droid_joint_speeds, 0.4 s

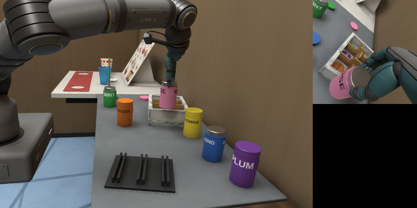R joints 52 63 91 76 -37 72 -48, 540 49 162, -1 -1 -100, 32 95 -1, 38, tips 13 14 104, 18 64 105, 3 65 106. Torso joints 475. Base. Camera 333 -606 293, 24 93 -29, 97 -23 7

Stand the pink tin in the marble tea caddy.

[-0.61, -0.03, -0.27, -0.56, -0.08, -0.05, 0.26, 0.71, 0.000, 0.000, 0.000, 0.000, 0.000, 0.000, 0.000, 0.000, 0.000, 0.000, 0.000, 0.000, 0.000]
